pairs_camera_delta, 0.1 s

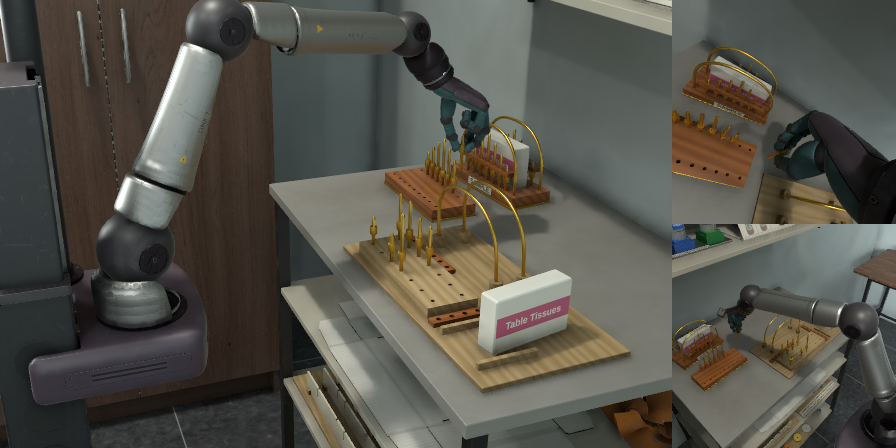R 230 -147 1603, 0 92 40, 98 -8 19, 4, tips 15 37 124, 24 55 125, 6 57 125, -11 43 56, -22 41 51. Base. Camera 668, 0 -91 -41

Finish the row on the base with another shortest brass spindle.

position x=+5 y=+18 z=+59 rotation rx=+0.2 ry=+2.2 rz=+0.5 grip=-4 thumb thumb_x=+1 thumb_y=+8 thumb_z=-2 index index_x=-1 index_y=-4 index_z=-2 middle middle_x=+0 middle_y=-4 middle_z=-2 ring ring_x=+0 ring_y=+0 ring_z=+0 little little_x=+1 little_y=+0 little_z=+0
